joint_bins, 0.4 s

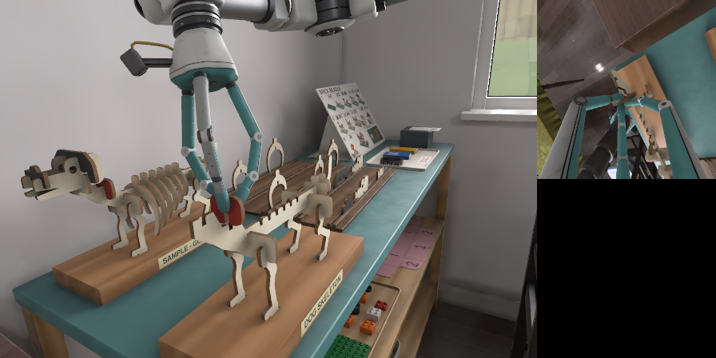R joints 79 23 -83 75 -84 81 -42, 548 53 193, -13 30 -95, 1 -95 -30, 7, tips 0 -12 200, -3 2 196, -13 -5 198. Torso joints 458. Base. Camera 471 459 342, 6 -95 -29, -100 -4 -5

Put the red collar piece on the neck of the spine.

127 128 128 127 128 127 127 7 128 128 128 128 128 128 128 128 128 128 128 128 128
